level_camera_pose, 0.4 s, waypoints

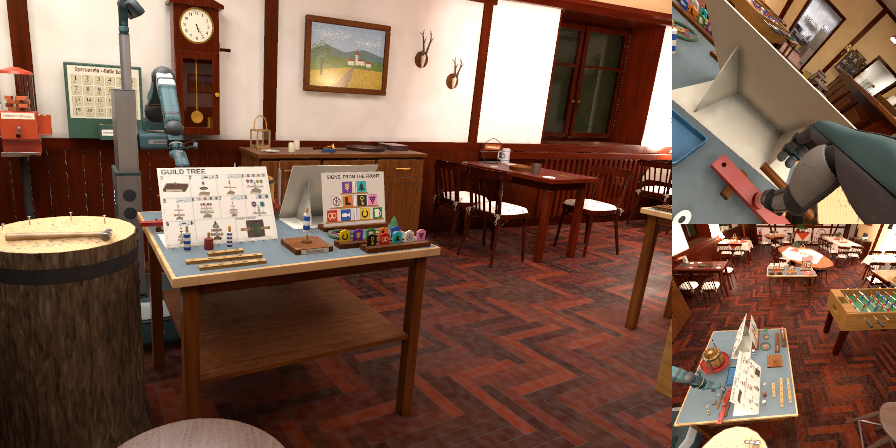R -593 362 1936, 0 100 1, 44 1 -90, 44, tips 15 17 124, 21 75 126, 4 76 125. Base. Camera 1311, 1 25 97, 100 -5 0
R352590734500600501544501410044t500500500i500500500m500500500 B500500500

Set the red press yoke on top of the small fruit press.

R345592727500600500539500408034t500504500i500496500m500495500
